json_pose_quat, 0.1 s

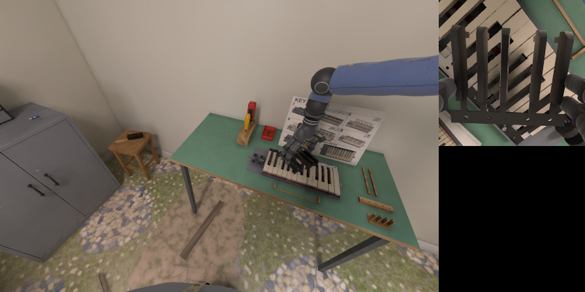R 746 -264 122, -6 -3 -100, -55 83 1, 127, tips 0 -78 176, 15 72 178, -15 72 178. Base. Camera 131 3 704, 71 14 -69, 19 -98 -1
{"arm": {"position": [0.746, -0.264, 0.122], "rotation": [0.031, 0.289, -0.957, 0.004], "gripper": 0.127, "thumb": [0.000, -0.078, 0.176], "index": [0.015, 0.072, 0.178], "middle": [-0.015, 0.072, 0.178]}, "base": [0.000, 0.000, 0.000]}

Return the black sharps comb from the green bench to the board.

{"arm": {"position": [0.749, -0.308, 0.117], "rotation": [0.023, 0.140, -0.990, 0.000], "gripper": 0.113, "thumb": [0.000, -0.063, 0.178], "index": [0.015, 0.061, 0.179], "middle": [-0.015, 0.062, 0.179]}}
